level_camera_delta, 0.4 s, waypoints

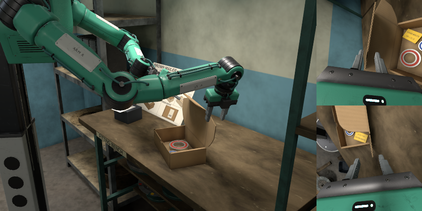R 206 435 1039, -13 94 31, 96 4 29, 50. L 91 406 1241, 84 50 -20, -53 83 -15, 30. Base. Camera 669, -1 35 94, 100 1 0

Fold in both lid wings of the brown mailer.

R500500501 L500469566487493553515 B500500500
